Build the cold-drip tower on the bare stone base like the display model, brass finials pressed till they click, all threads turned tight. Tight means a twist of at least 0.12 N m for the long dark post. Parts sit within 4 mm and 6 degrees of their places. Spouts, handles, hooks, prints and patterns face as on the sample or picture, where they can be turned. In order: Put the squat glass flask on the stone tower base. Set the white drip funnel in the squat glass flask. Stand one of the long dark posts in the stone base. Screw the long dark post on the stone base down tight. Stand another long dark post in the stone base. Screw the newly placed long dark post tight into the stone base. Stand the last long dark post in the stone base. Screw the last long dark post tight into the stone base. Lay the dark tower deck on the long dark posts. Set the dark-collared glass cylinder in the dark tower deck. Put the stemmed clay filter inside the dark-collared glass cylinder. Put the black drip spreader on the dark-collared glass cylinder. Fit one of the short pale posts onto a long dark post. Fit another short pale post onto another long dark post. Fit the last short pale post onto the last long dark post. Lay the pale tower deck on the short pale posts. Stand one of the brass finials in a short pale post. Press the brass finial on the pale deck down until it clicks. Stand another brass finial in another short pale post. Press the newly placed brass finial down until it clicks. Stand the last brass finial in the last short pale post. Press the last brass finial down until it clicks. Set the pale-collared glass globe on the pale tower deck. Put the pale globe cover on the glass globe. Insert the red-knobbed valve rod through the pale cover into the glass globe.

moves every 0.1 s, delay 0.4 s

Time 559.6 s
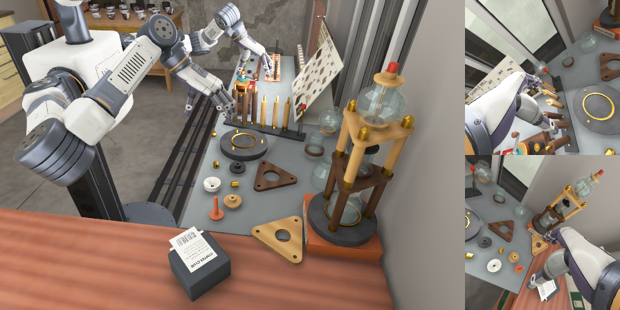C537 R488593417500600500599500486096t515488623i521606624m504606625r487607622l472604602e424577354 L524607520500600500401500514096t515512623i521394624m504394625r488393622l472396602e466599588

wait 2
Li501500500r500511501l500502501
Li502500500m501500500r500542494l502524507
Li502500500m502500500r502563467l506554496
Lr503551448l507561468
Ll504537454
Ll502511463
Ll500500484
Lr500499495l501500495
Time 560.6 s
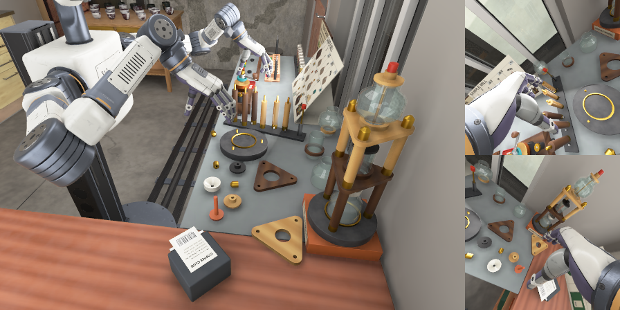C537 R488593417500600500599500486096t515488623i521606624m504606625r487607622l472604602e424577354 L524607520500600500401500514096t515512623i523395624m505394625r488450603l476437606e466599588

Ll500500498
Ri501500500r500489501l500498501
Ri502500500m501500500r500458494l502476507
Ri502500500m502500500r502437467l506446496
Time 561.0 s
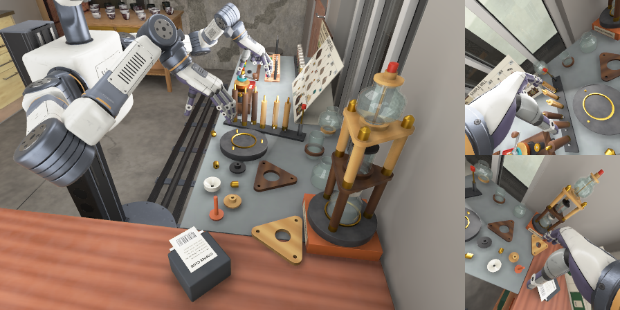C537 R488593417500600500599500486096t515488623i521606624m504606625r487607622l472604602e424577354 L524607520500600500401500514096t515512623i523394624m506394625r490461570l479461561e466599588

Rm502500500r503449447l507439468
Rr502477457l505461455
Rl501489465
Rr500500496l500501484
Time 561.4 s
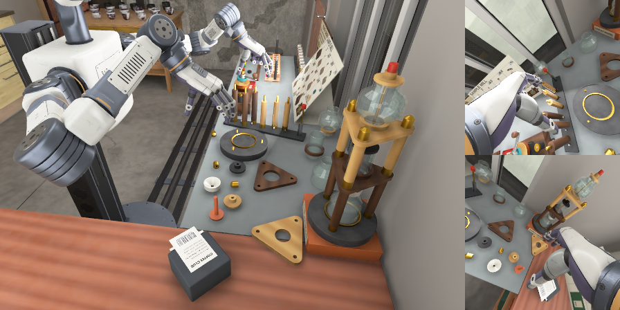C537 R488593417500600500599500486096t515488623i522605624m504606625r487577620l473589608e424577354 L524607520500600500401500514096t515512623i523394624m506394625r490460566l479461560e466599588

Rr500500498
Rr500501495l501500497
R500502502502500501500r500501496
R499504505504500502500r500500498
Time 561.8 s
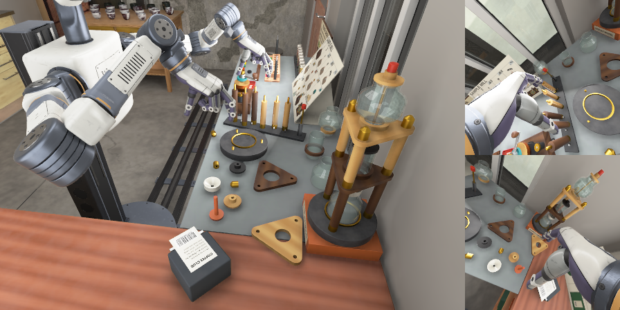C537 R488593417500600500599500486096t515488623i523606624m506606625r490540571l478538564e424577354 L524607520500600500401500514096t515512623i523394624m506394625r490460566l479461560e466599588

R498507509507501504500r500500499e500501500
R496509513511502505500e498501499
R495511517514502507500e497501498
R493512520517503509500e498505498
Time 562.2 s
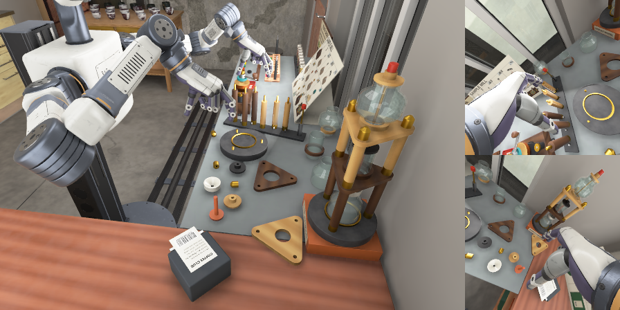C537 R488594418499600503599502486096t515488623i523606624m506606625r490540567l479539560e424578354 L524607520500600500401500514096t515512623i523394624m506394625r490460566l479461560e466599588

R492513524520504511500e498505498
R490512527524506513500e497506498
R489510529526509516500e496505497
R488507531529511519500e496507497
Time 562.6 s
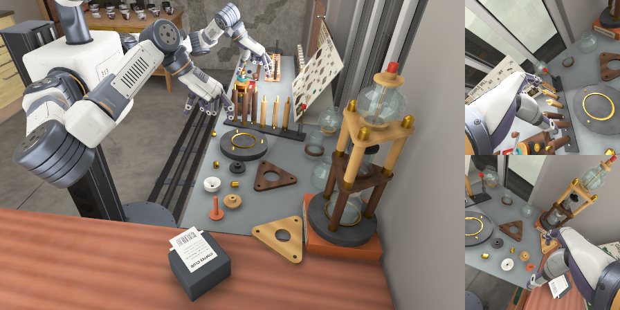C537 R486597424492598517598511485096t515488623i523606624m506606625r490540566l479539560e424578354 L524607520500600500401500514096t515512623i523394624m506394625r490460566l479461560e466599588

R488502532531513522500e495505497
R489493534534516524500e495506497
R491482535536519527500e495504497
R494472534538521531500e495502497
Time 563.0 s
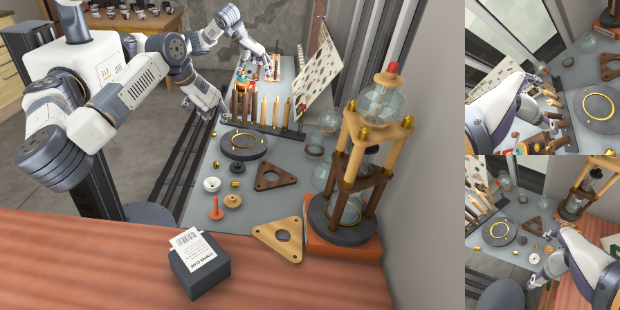C537 R481601436477584550592536483096t515488623i523606624m506606625r490540566l479539560e423581353 L524607520500600500401500514096t515512623i523394624m506394625r490460566l479461560e466599588

R499467529538523535500e495502497
R506463523539525540500e495503497
R513461515540526545500e493502496
R521462505541526548500e492502496
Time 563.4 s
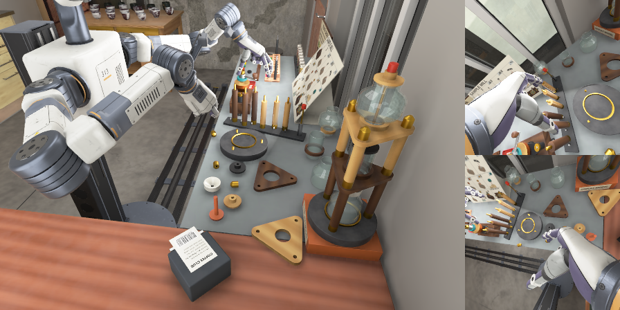C537 R477595452471541587569571490096t515488623i523606624m506606625r490540566l479539560e421582351 L524607520500600500401500514096t515512623i523394624m506394625r490460566l479461560e466599588

R529465496541526552500e492502496
R536472487542526556500e493505496
R541482479542525558500e492503496
R544493471542525560500e492502496
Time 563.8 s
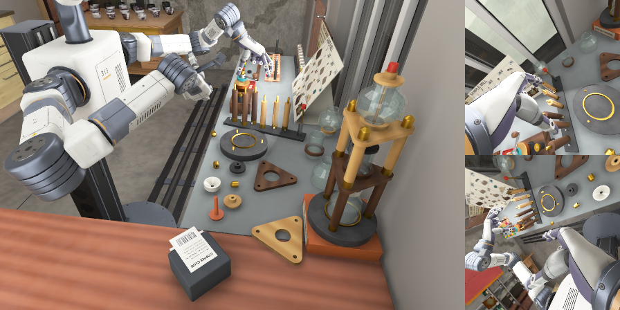C537 R483576460507472596514595527096t515488623i523606624m506606625r490540566l479539560e419583350 L524607520500600500401500514096t515512623i523394624m506394625r490460566l479461560e466599588

R545506464543524562500e492505496
R543517460545524563500
R538532458546525563500
R529533461545525559500
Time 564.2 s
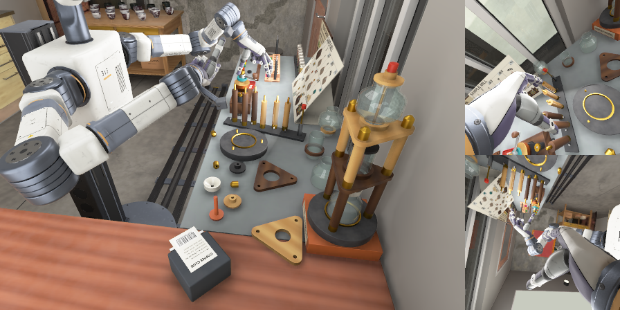C537 R498567453562454564471562573096t515488623i523606624m506606625r490540566l479539560e416584349 L524607520500600500401500514096t515512623i523394624m506394625r490460566l479461560e466599588

R518527467545524555500
R508522473545524551500
R499521478542524547500e496495499
R494515481534524540500e496491499
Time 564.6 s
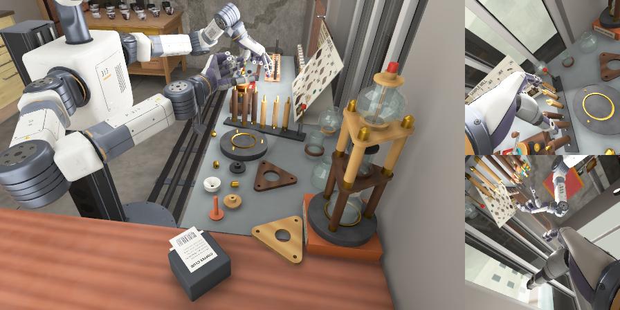C537 R518579433598511515489472595096t515488623i523606624m506606625r490540566l479539560e413585348 L524607520500600500401500514096t515512623i523394624m506394625r490460566l479461560e466599588

R491505482523522531500e498491500
R487499483513519524500e499493501
R483499485507516522500e499494500
R478501489505514522500e500492501
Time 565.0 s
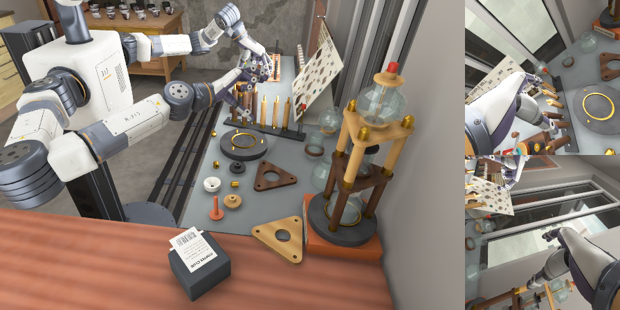C537 R518589424579561508542437565096t515488623i523606624m506606625r490540566l479539560e411582347 L524607520500600500401500514096t515512623i523394624m506394625r490460566l479461560e465599588

R474502491504512522500e500492501
R472503494503509521500e499494500
R470503495502507520500e500495501
R470503496501506519500e500497500
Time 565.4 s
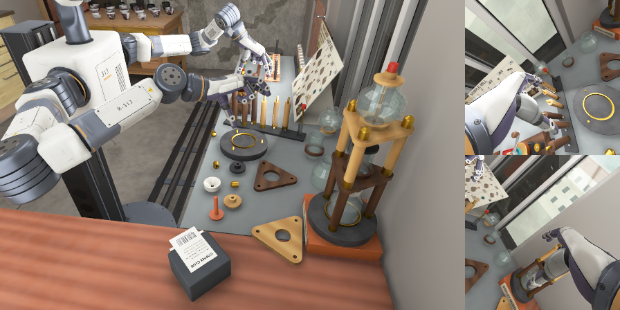C537 R512590418555583504576448538096t515488623i523606624m506606625r490540566l479539560e411580347 L524607520500600500401500514096t515512623i523394624m506394625r490460566l479461560e466599588

R470503497500505517500
R472502498499503515500
R474501498499502513500
R478500498499502512500
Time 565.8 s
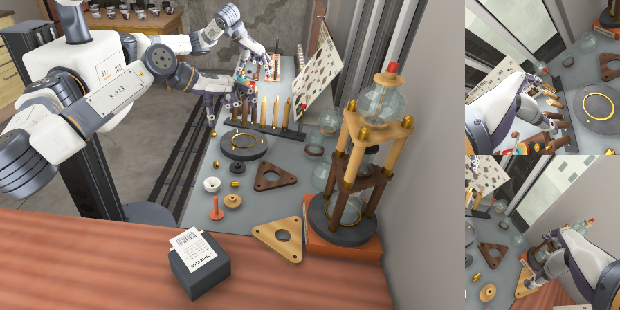C537 R499592415530595503592470526096t515488623i523606624m506606625r490540566l479539560e410578347 L524607520500600500401500514096t515512623i523394624m506394625r490460566l479461560e466599588

R481500498499501510500
R485499499499501508500e503500501
R489500500500500505500
R494500500500500503500
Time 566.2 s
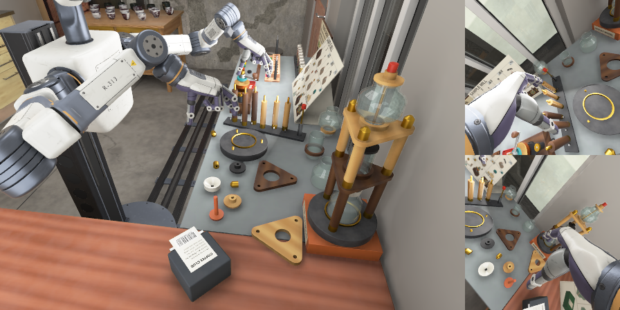C537 R487593414511599501597489521096t515488623i523606624m506606625r490540566l479539560e409576347 L524607520500600500401500514096t515512623i523394624m506394625r490460566l479461560e466599588

R497500499
hold
R500500500
hold
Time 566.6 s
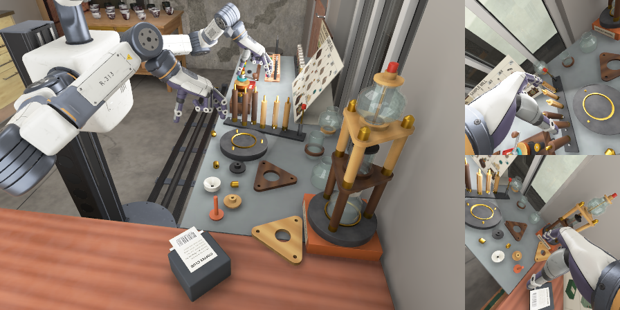C537 R481593414501600500598499521096t515488623i523606624m506606625r490540566l479539560e410576347 L524607520500600500401500514096t515512623i523394624m506394625r490460566l479461560e466599588

hold
B500502503
B500510515
B500523534
B501535551
B502541559
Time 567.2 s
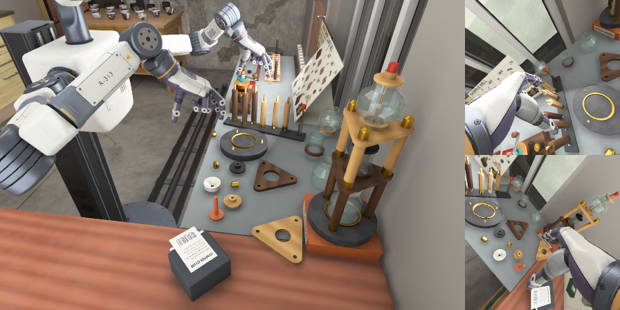C537 R481593414500600500598500521096t515488623i523606624m506606625r490540566l479539560e410576348 L524607520500600500401500514096t515512623i523394624m506394625r490460566l479461560e465599588

B503539557
B504532548
B503520531
hold
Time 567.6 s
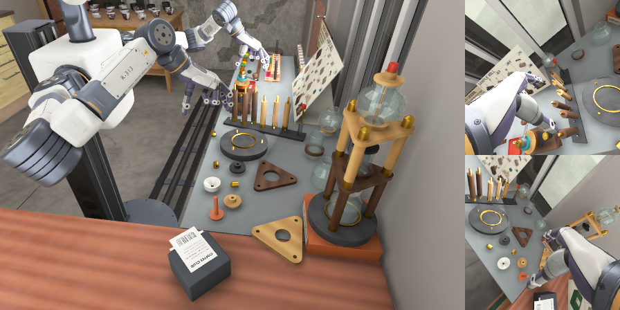C537 R489593435500600501595500531096t515488623i523606624m506606625r490540566l479539560e429576365 L521606546500600501400500504096t515512623i523394624m506394625r490460566l479461560e453599611

hold
hold
hold
hold
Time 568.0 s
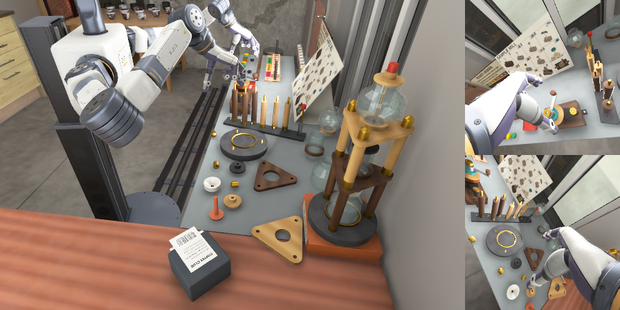C537 R497593463500600500591500542096t515488623i523606624m506606625r490540566l479539560e443576381 L515607577500600499400500491096t515512623i523394624m506394625r490460566l479461560e443599629

hold
hold
hold
hold
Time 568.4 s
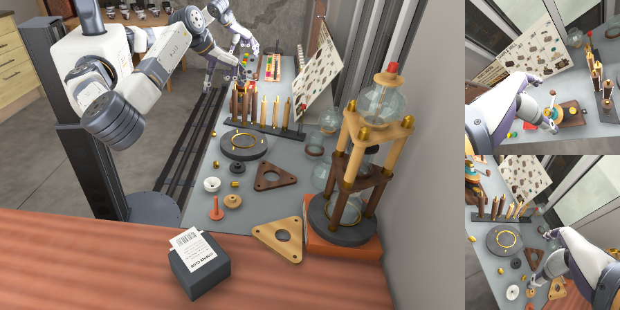C537 R497593461500600500591500542096t515488623i523606624m506606625r490540566l479539560e442576380 L516607574500600500400500492096t515512623i523394624m506394625r490460566l479461560e443599627

hold
R506503499499500500500t500503501i500496501m500496500
R515507497498500499500t500512501i500485501m500488500
R529514494497501498500m500488500
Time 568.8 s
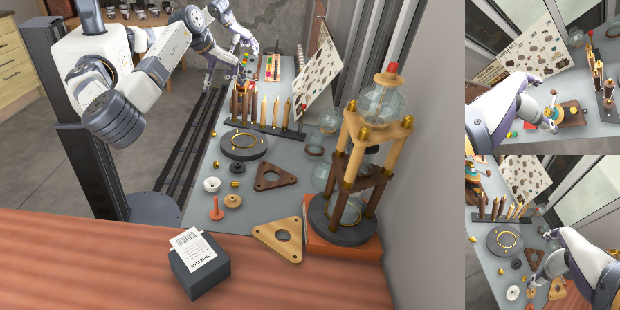C537 R497593461500600500591500542096t515488623i523606624m506606625r490540566l479539560e442576380 L516607574500600500400500492096t515512623i523394624m506394625r490460566l479461560e443599628

R541518492496501498500t500513500i501489500m500488500
R550521490495501498500t500509500m500495500
R553521489495501498500i500496500m500495500
R554521488495501497500i499500500m500499500e517504513
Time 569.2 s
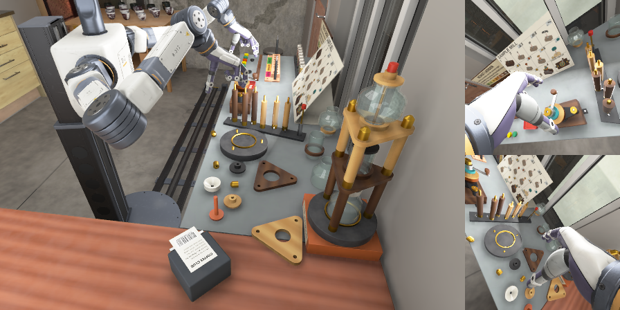C537 R500595460501600499591500542086t515495625i523595626m506598625r490540566l479539560e444577381 L516607575500600500400500492096t515512623i523394624m506394625r490460566l479461560e443599628

R554521488495501497500t500510500i499496500m500495500r500500499l500501499
R554521489495501497500t500501500i500499500m500497500r501500500
R554522489495500497500t500509500i500494500m500495500r500500499
R554522489495500497500t500496500i501501500m500499500r500500501l500500501
